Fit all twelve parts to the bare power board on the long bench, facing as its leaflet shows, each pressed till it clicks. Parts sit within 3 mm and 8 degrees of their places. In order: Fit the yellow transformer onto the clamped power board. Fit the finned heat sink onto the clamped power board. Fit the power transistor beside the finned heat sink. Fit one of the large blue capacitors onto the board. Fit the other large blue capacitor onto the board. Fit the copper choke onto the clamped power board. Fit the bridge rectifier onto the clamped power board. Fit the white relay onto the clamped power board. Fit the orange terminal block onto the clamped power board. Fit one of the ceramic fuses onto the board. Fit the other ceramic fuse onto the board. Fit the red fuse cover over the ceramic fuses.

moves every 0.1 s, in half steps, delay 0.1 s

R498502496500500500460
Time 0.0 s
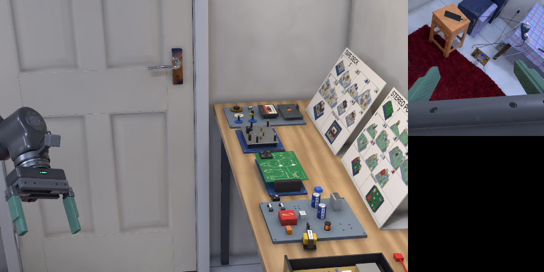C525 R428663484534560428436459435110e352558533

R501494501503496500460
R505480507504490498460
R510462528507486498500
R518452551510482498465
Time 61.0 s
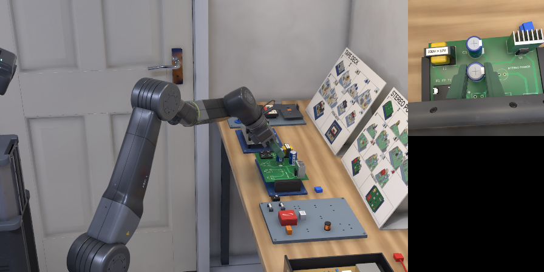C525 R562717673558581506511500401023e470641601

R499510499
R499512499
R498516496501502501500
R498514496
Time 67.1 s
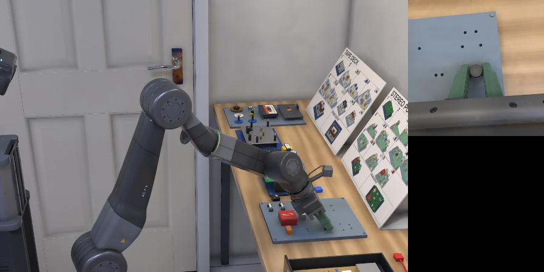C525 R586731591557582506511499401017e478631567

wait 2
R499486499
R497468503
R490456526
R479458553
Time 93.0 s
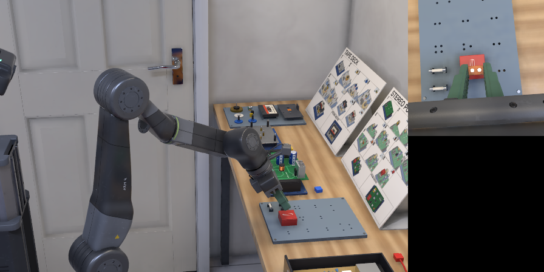C525 R556719604553585505510500401021e455623563

R490494604
R490494604
R490494604
R490494604
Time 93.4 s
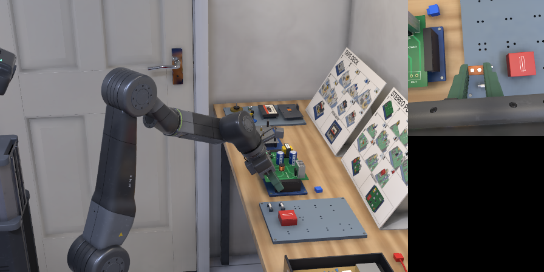C525 R554717627553585505510500401021e458626573

R488498600500498500500
R488502591
R492516560
R497526527
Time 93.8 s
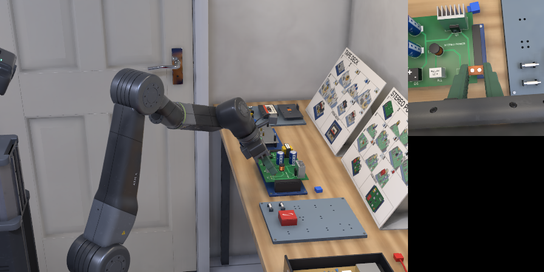C525 R552717648553585505511499401021e461630584

R500520503
R500508497
hold
hold
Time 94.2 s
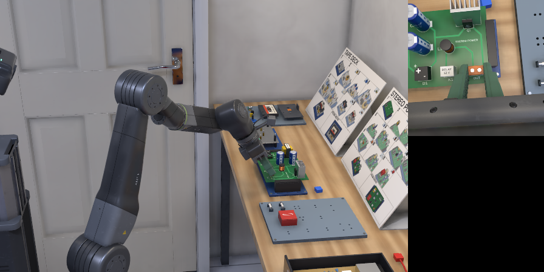C525 R552720649553585506511500401021e462631585

R499502499
R499506499501500499500
R499508499
R499510499
R500514497
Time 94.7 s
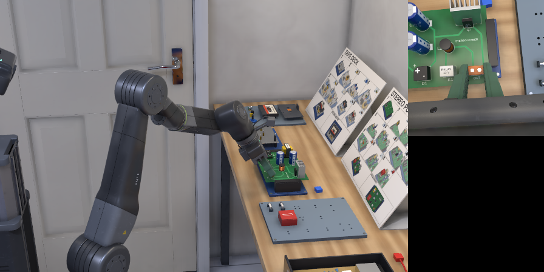C525 R552721650554584506511500401021e462631585

R500516497
hold
R499506499
hold
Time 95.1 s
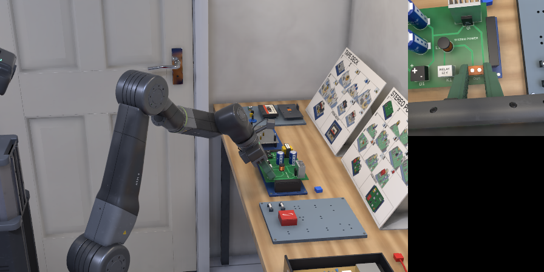C525 R552723650554584506511500401021e463631586

hold
R501516499500500503500
R504524498500500506500
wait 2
R501508499500500500500
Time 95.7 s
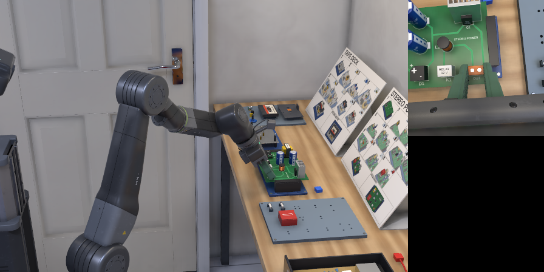C525 R552723650553585506511500401021e463632587

R499498499501500499500
R497494497
hold
hold
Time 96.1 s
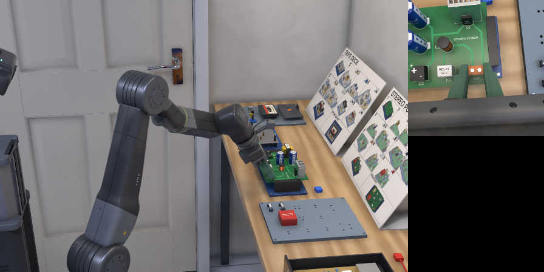C525 R552723650553584506511500401021e463631586

R499494499501500499511
hold
hold
hold
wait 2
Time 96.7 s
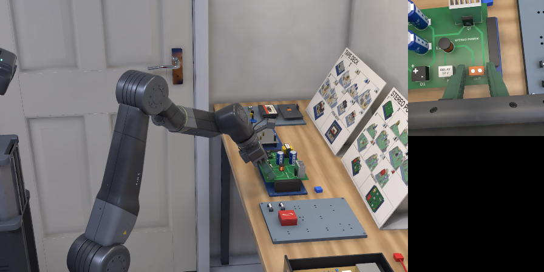C525 R552722650554584507511501401032e462631586

R498494496
R498476496
R502468477500500500514
R510476444500500497500
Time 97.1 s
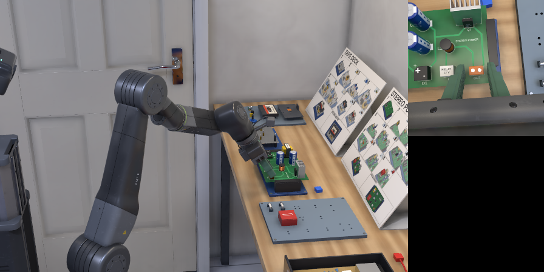C525 R552719649554584507512500401042e461630583

R518494414
R520510400500500497500
R520522397
R518528400500500497500
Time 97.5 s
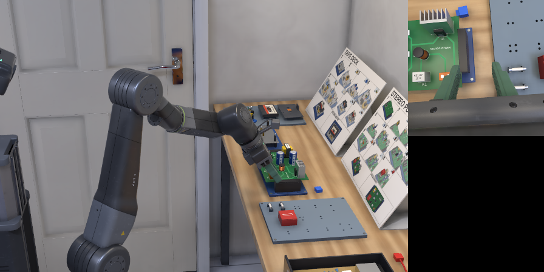C525 R556718631555583507512500401046e460626574

R514532421
R508538456
R502532483501502499500
hold
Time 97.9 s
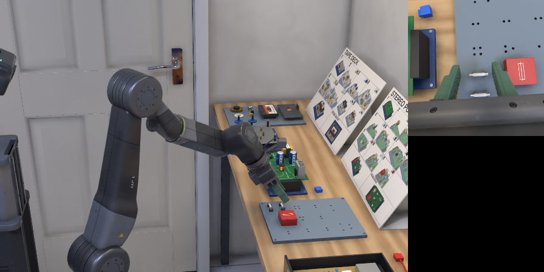C525 R558725618556582507512500401046e461626571

hold
hold
hold
R500512500
R500522500500500500460
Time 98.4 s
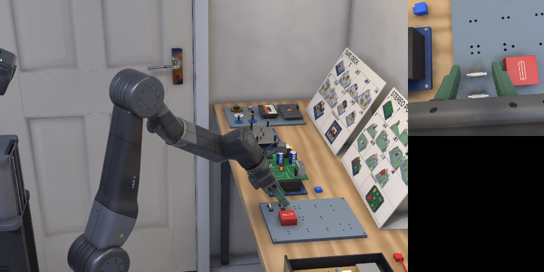C525 R558726618557582507511501401046e462626572

R499520499499500501460
R500508497500500500460
R500500497500500500460
R500500497500500500490
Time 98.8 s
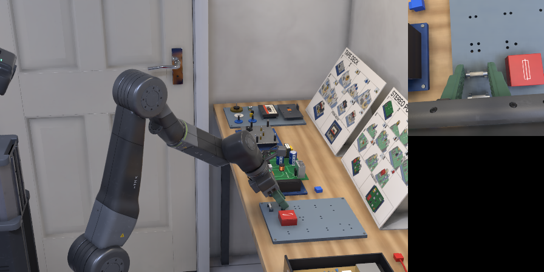C525 R558729618557582506511500401031e463627573

R499500499500500500490
R499502499500500500490
hold
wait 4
R500480497
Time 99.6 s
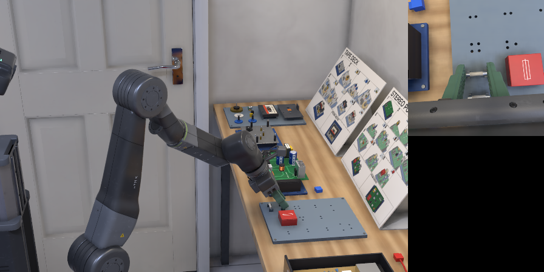C525 R558729618557582506511500401031e463627573

R499460501
R496450531
R496452564
R496464591
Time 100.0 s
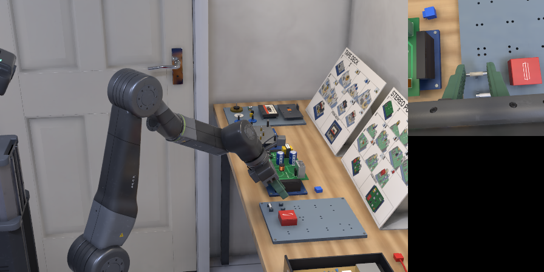C525 R558720625557582506511500401031e460626573

R494478605
R493484612
R494484611
R493486609
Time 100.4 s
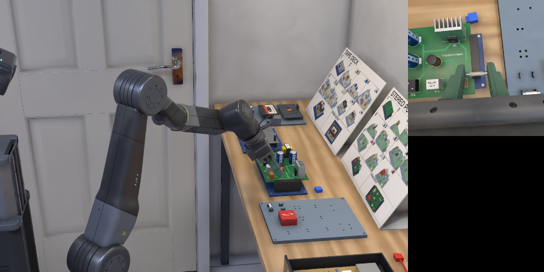C525 R557716646556582506511500401031e462629581

R493486609
R494486611
R494488611
R493496607
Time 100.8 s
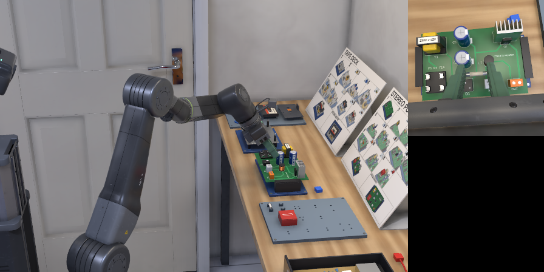C525 R556713673556582506510500401031e466639599

R492506595
R496524558
R498534520
R500524497
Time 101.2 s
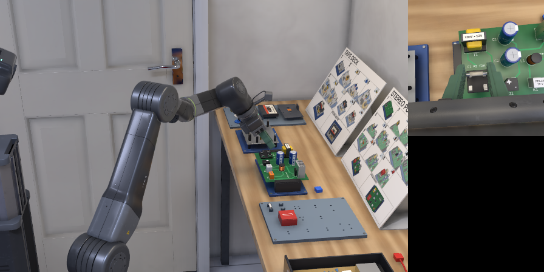C525 R555717687556582506511500401031e468647609

R498510496
hold
hold
R498504496
R498506496
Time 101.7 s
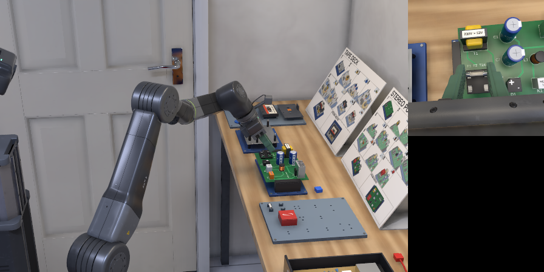C525 R555718687557582506511500401031e468647610

R497508497
R499510499
R499510499
R500510497
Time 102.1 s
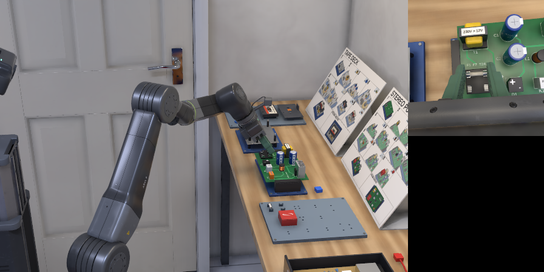C525 R555720687557582506511500401031e468647610

R500514497
R501518496
hold
hold
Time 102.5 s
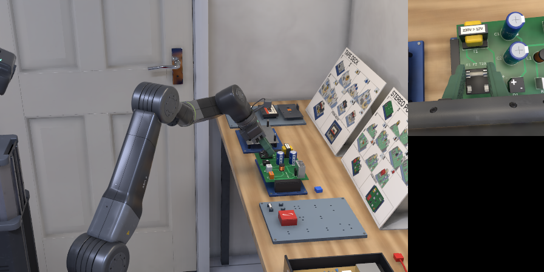C525 R555721687557582507511500401031e469647610

R500506497
R498500496
R498498496
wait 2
R498500496
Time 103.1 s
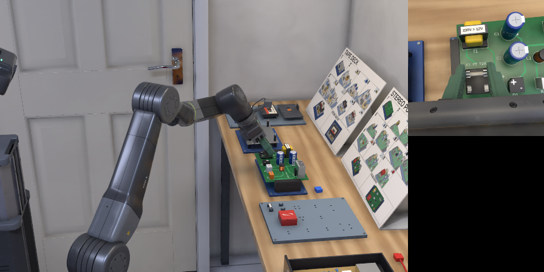C525 R555721687557582506511500401031e469647610

R498502496500500500511
hold
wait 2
R499498499
R499482499
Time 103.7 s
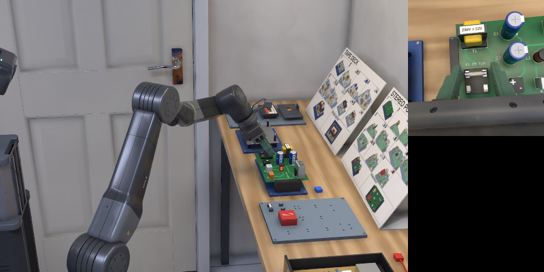C525 R555721686556582506511500401042e469647610

R498462493501500499504
R496450469
R493452442500500500500
R493476413
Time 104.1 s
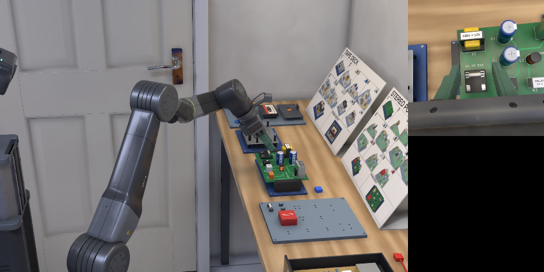C525 R555713683557582507511500401046e466642604

R493504394
R491520387
R490524386499500501500
R490524386
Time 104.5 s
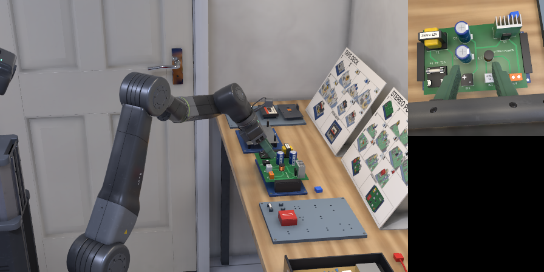C525 R553714661557582507511500401046e462632588

R493524386
R493524386
R491524387
R490524389
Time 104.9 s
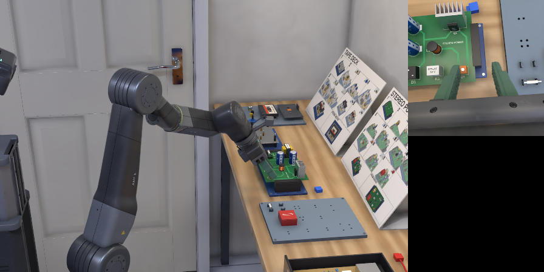C525 R551719637556582506511500401046e458626575

R490528397
R493532424
R498532455499500501500
R499520480
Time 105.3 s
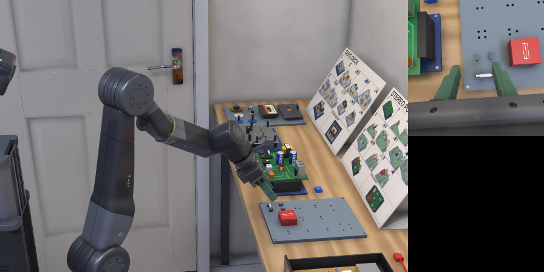C525 R550725618556582506511500401046e456624568

R498508493
hold
hold
hold
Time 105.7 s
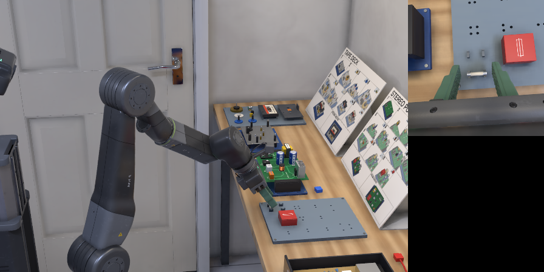C525 R549726617556583506511500401046e456624568

hold
R501500496
R503500497
hold
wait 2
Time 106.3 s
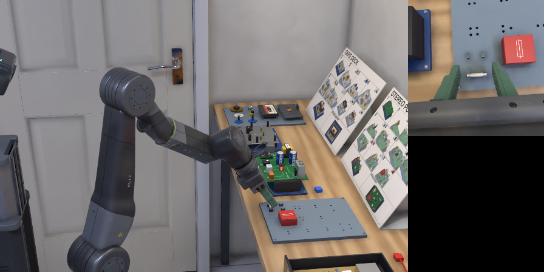C525 R550726617556583506511500401046e456624568

R499512499
R499522499501500501460
R499518499501500501460
R500508497500500500460
hold
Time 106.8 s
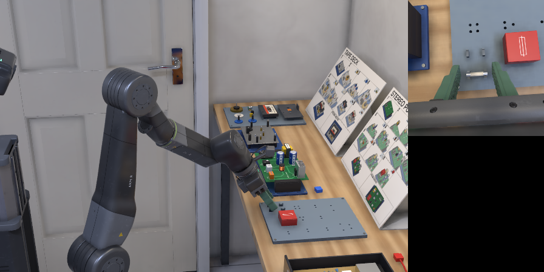C525 R550729617555583506511500401040e458625570

R499502499500500500469
hold
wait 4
R500482497
R500462503
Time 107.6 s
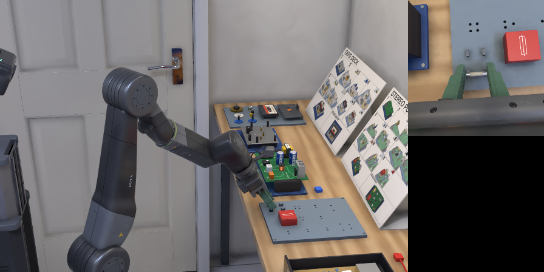C525 R549729617555583506511500401031e457625569

R499450531
R498454562
R499466591
R501478603
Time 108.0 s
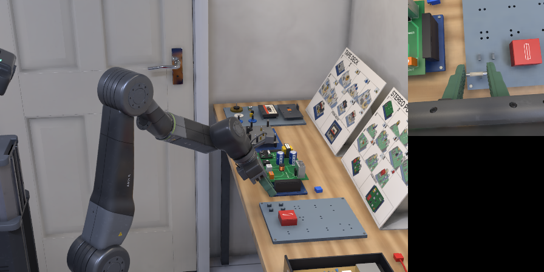C525 R549719626555583506511500401031e456625572

R500488610
R499488609
R499488609
R499488609
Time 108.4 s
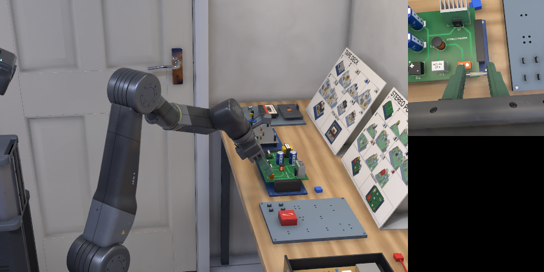C525 R550716650555583506511499401031e460630586

R500488610
R499488609
R498492606
R498500598
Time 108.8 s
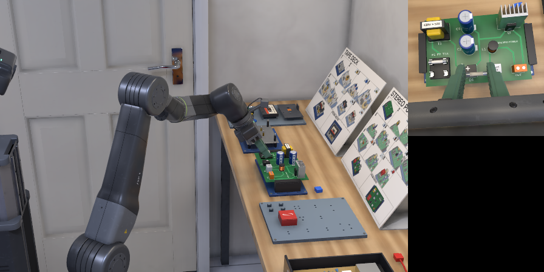C525 R550713674555583506511499401031e464639601

R500518562
R500532524
R499524501
hold
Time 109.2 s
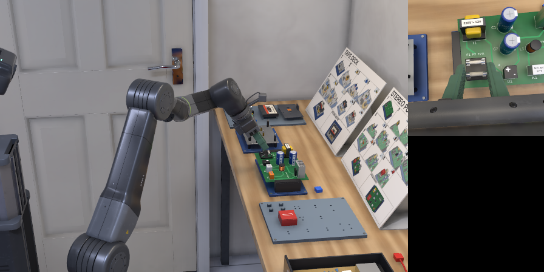C525 R550717686555583506511499401031e465644608

hold
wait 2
R500504497
R500506497
R500508497
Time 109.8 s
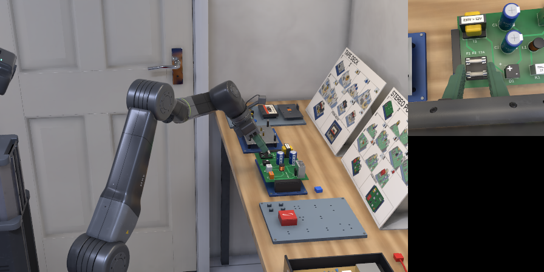C525 R550718686555583506511500401031e466645608

R498508496
R498510496
R500510497
R501514499501500501500
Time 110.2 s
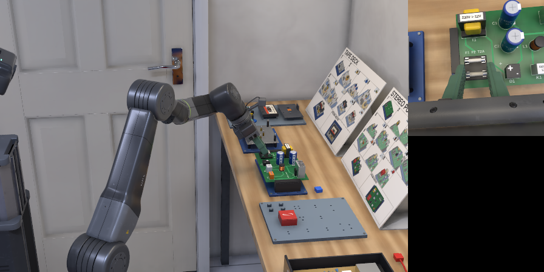C525 R550720686555583506511500401031e466645608

R503516497
R503516497
hold
hold
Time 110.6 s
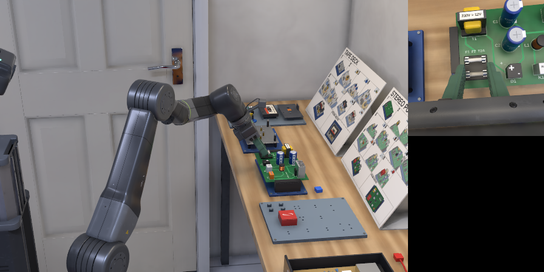C525 R550721686555583507511501401031e466645608

R500504497
R500500497500500500500
R498498496
hold
hold
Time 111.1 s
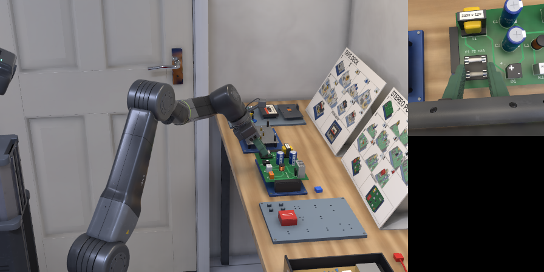C525 R550721686555583507511501401031e466645608

R500500497
R500502497500500500511
hold
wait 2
R497498497
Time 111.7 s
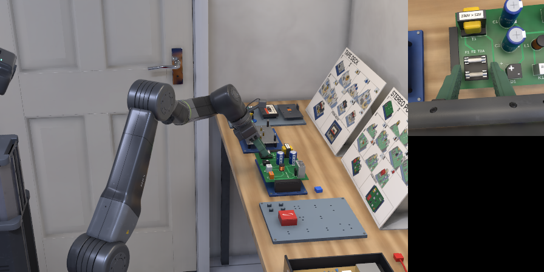C525 R550721686555583507511500401042e466645608

R497484497
R498468496501504499516
R499458489501518499500
R502460477500532500500
